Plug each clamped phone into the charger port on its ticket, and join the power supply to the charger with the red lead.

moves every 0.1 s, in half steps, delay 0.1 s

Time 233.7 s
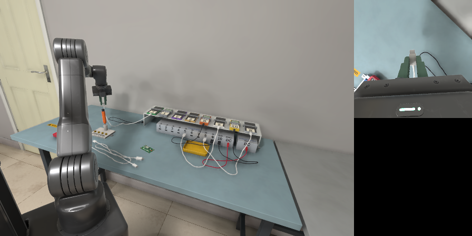C523 R384595524486595529590500543015e404511420

R593416470498516499500
R598430461498518499500
R604444453500520500500
R609460444500522500500
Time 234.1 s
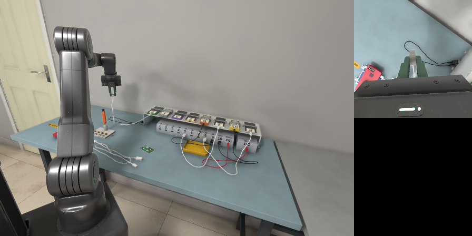C523 R404578517490595530595501531015e413502411

R610472438498522499500
R609486435498522499500
R610498434498522499500
R609508431498522499500
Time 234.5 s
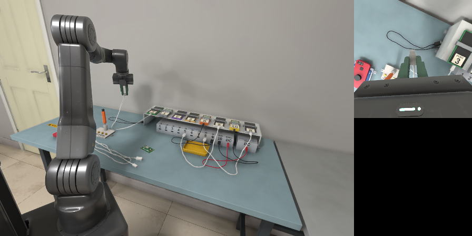C523 R428573504495595531599501515015e422495398

R607518430498522499500
R606528432498522499500
R604536433499522497500
R600548435499522497500
